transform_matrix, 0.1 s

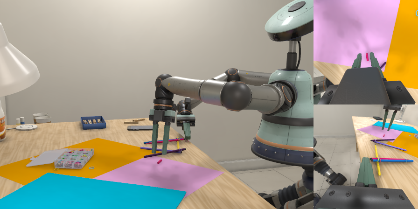R 398 189 22, -48 80 -37, 86 51 -1, 0. L 361 494 48, -4 23 -97, 99 13 -1, 26. Camera -229 1531 417, 49 -85 -17, -87 -50 0
right matrix: -0.179 0.862 -0.475 0.398 0.320 0.508 0.800 0.189 0.930 -0.009 -0.366 0.022; gripper: 0.000
left matrix: -0.130 0.991 -0.038 0.361 0.963 0.135 0.234 0.494 0.237 -0.006 -0.971 0.048; gripper: 0.026

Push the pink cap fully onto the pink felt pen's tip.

right matrix: -0.174 0.858 -0.484 0.390 0.304 0.514 0.802 0.199 0.937 -0.007 -0.350 0.018
left matrix: -0.156 0.987 -0.040 0.361 0.956 0.161 0.245 0.494 0.248 0.000 -0.969 0.045
